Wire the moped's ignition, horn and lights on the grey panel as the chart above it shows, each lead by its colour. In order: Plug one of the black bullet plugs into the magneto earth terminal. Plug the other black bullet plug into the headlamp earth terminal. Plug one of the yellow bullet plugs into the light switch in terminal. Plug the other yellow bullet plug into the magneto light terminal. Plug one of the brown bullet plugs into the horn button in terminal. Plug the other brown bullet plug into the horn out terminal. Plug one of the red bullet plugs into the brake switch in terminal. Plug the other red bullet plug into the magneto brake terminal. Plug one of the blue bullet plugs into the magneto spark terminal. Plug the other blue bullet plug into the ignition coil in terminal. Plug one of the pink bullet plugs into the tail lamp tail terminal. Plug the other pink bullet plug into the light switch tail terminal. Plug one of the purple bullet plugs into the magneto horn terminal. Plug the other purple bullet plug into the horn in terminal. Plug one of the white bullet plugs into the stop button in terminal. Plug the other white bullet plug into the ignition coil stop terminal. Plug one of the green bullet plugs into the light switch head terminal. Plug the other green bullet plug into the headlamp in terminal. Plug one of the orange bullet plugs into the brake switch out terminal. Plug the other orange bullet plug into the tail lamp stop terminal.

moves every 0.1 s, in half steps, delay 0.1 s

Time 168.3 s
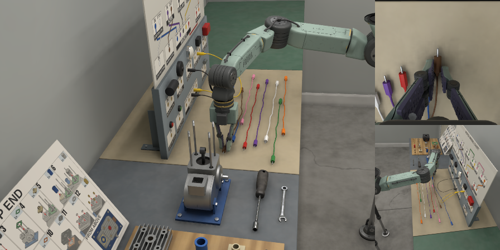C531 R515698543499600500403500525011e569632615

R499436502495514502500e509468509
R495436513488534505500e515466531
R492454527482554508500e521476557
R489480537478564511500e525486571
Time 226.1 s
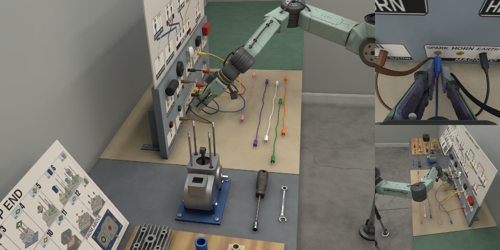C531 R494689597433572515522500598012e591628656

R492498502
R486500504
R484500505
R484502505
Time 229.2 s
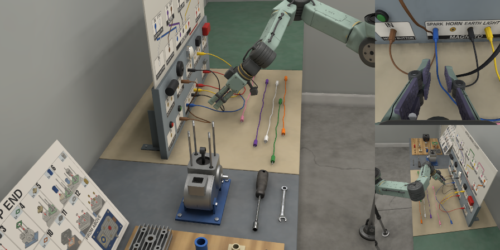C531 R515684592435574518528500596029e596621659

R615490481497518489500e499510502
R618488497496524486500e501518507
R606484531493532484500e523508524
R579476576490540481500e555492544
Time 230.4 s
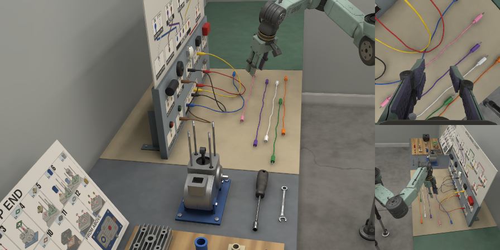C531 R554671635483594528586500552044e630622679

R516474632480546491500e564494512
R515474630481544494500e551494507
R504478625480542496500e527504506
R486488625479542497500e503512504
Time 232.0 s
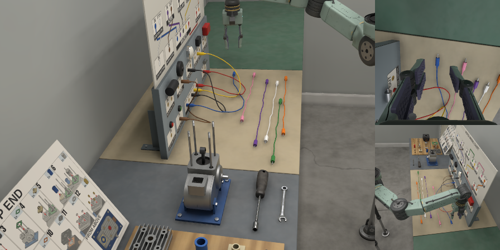C531 R537669694500600500599500488044e624628679

hold
hold
R498500499
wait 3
R500510496500500500476
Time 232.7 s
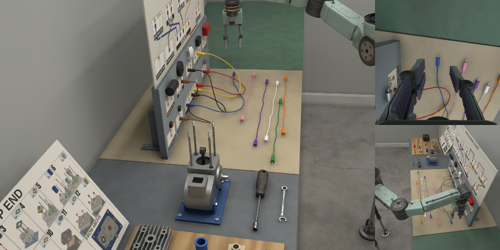C531 R537669694500600500599500488044e624628679

R500524488500502500500
R497546476500504500500
R496564466500506500500
R494578460500506500500e507532508
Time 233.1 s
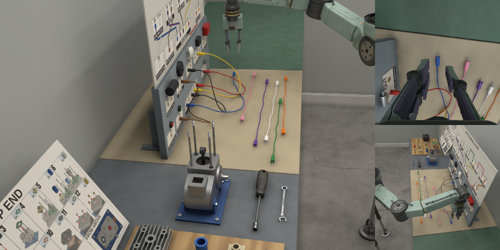C531 R537676691500600500599500487024e625630680

R496582461500506500500
R498576471
R499572481500504500500
R499554493
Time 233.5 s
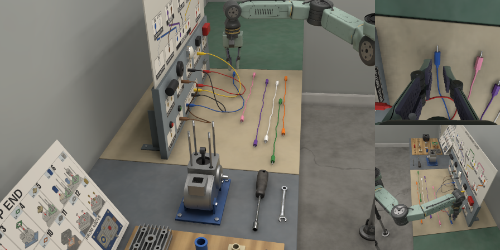C531 R536692684500600500599500483020e626638681

R501538498
R499520502
R500510500
hold
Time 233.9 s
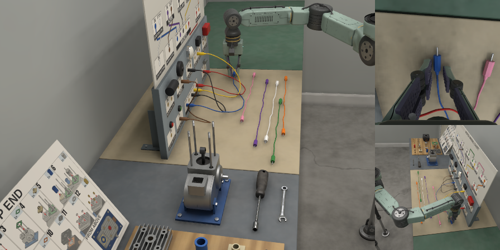C531 R536699683500600501598500482020e626643682

hold
R500500500500500500480
hold
hold
hold
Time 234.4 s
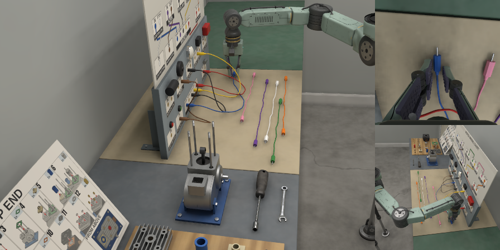C531 R536699683500600501598500482013e626643682

hold
hold
hold
hold
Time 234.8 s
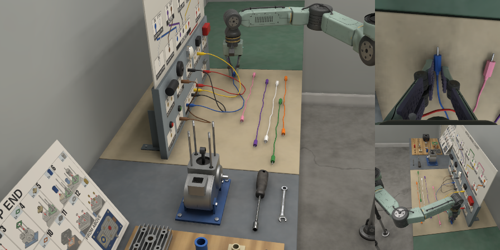C531 R536699683500600501598500482012e626643682

hold
hold
R500492500
R504482497500498500500e500484500
R511464488500496500500e512476502
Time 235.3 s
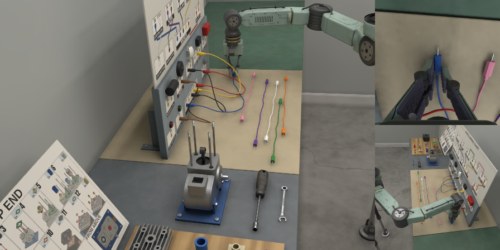C531 R536699683500600501598500482012e626643682

R521450475502494501500e520468504
R527440463503492499500
R535432453504490497500
R541430447504488497500
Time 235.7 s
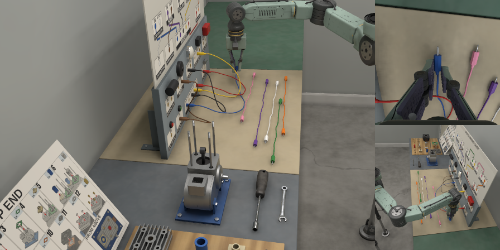C531 R540690679500600502599501486012e630637682

R544426445503486499500
R549422440504486500500e530454499
R548418433505484498500e523450495
R537422420506480497500e504450489
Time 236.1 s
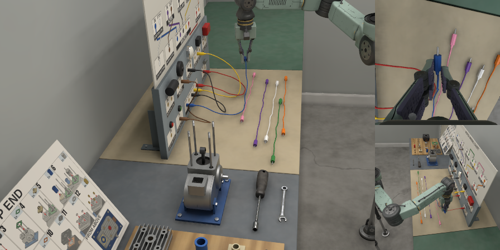C531 R549674667499600506600501495012e636629683

R521430404508476498500e485450482
R494450387512470500500e453456474
R467472379513466501500e425464466
R450488376512464502500e408472456
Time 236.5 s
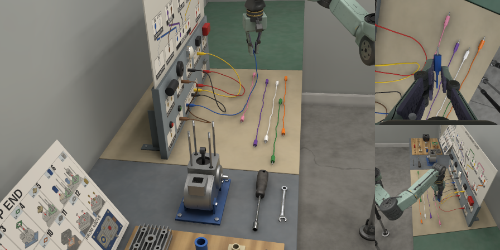C531 R552660645498599514599500516012e629617677

R442496377511464504500e405478450
R439498375511464506500e402480441
R439498379511466506500e406482434
R437498374512464507500e408484426
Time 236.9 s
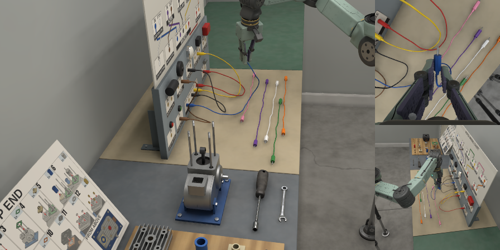C531 R542659623492598521593499537012e614613669

R438498377511464509500e414488420
R439498375510462510500e420490417
R440498378510462510500e427492414
R437498374510464510500e432494408
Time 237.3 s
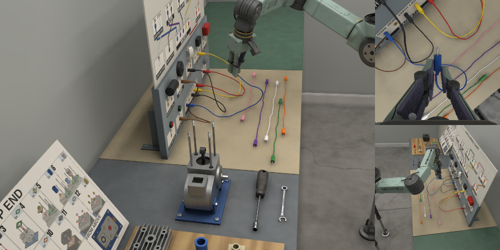C531 R529658598482595525581499559012e596611653

R438498377509464512500e439500407
R438498377508464514500e447502406
R437498378507464513500e454504406
R434500379507464513500e460508407
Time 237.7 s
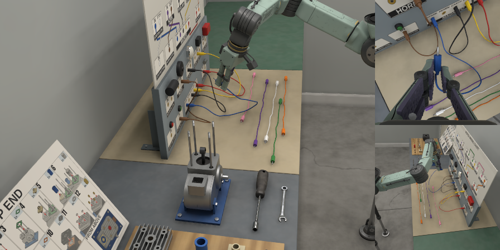C531 R515658569467591526561499580012e580610628

R429502381506462515500e458528411
R420514405506462515500e461548430
R410526435504464514500
R411534471504470514500
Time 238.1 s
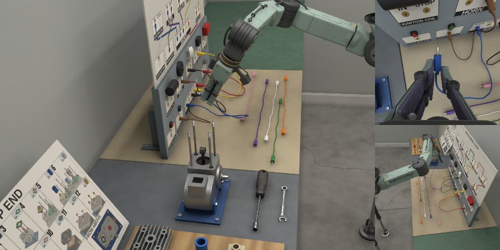C531 R503658548455587521541499591012e574615614

R423530499502478513500
R447524509501486507500
R466514511500492504500
R484508507
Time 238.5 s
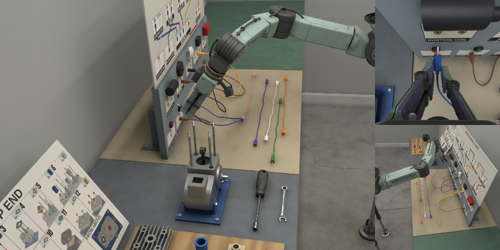C531 R488664545447583514525500597012e570622610

hold
hold
hold
R489498503
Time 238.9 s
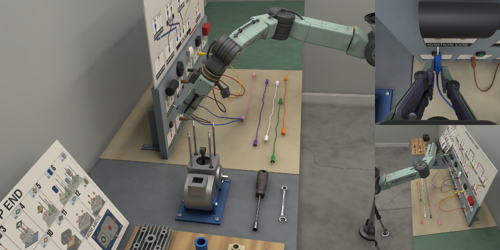C531 R486665545446583514524500597012e570623611

R478498506
R477500505e500496488
R481500505e500494491
R486498504e500500496
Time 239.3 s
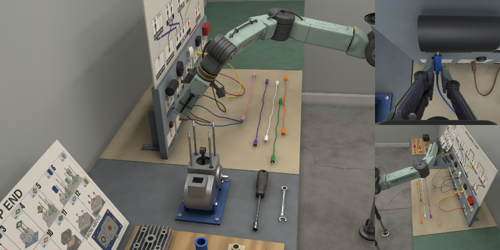C531 R482665546446583514524500597012e570623610

R492498502
R495498502501500503500
R495496502502498505500
R499490502501498510500
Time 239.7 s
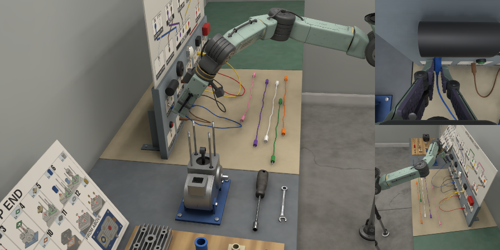C531 R481665546445583514524500597012e570623609

R502484501501498514500
R502478501504498518500
R502476501505498519500
R499478502504498518500
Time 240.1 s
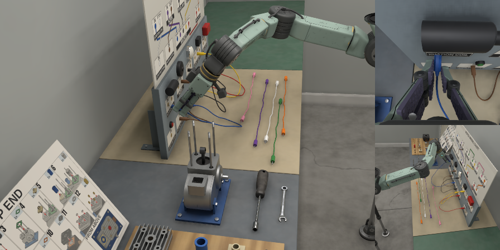C531 R482663546439578514522500597012e571622612

R496484503503498515500
R496490503501498510500
R497492501
hold
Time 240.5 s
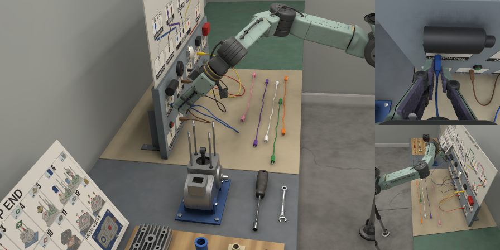C531 R482661546433573514521500598012e571621614

hold
hold
R492496502
R486498504
R484498505
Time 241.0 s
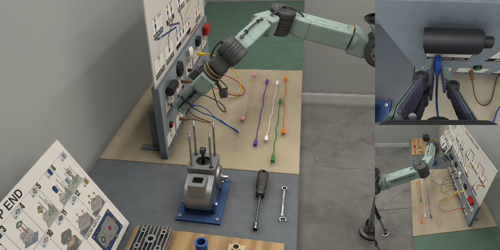C531 R482661547433573514521500598012e571621614

R484500505
R481500505e500496496
R479500505
R484500505
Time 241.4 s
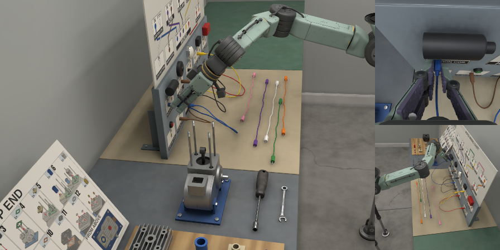C531 R480661547433573514521500598012e571621613

hold
hold
R482500504
R481502505
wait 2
R489500503
R499498502
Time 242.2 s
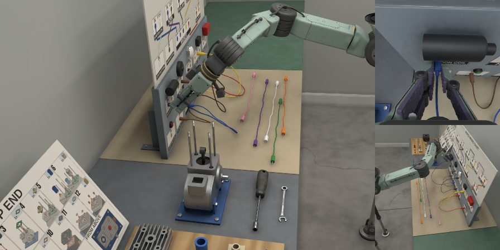C531 R480661547434573515521500598012e571620612

R500498500
R500498500
hold
hold
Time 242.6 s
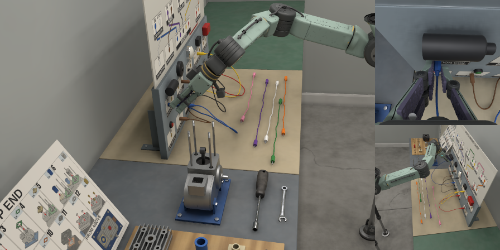C531 R480661547433573514521500598012e571620613

R500498500501500503510
hold
hold
hold
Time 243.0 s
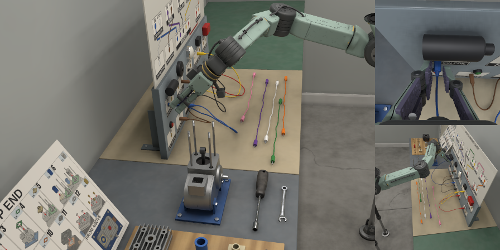C531 R480660547432572515521500598022e571620613

R504500500
R510496499
R523490495
R543484489499502497500
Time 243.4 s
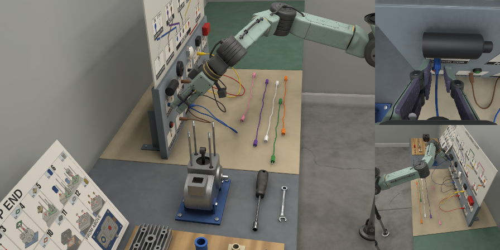C531 R482660547432572514521500598022e572620614

R562480486500506496500
R579480482498510495500e502494501
R590482479498514495512e500498496
R597488478498518492500e501490487
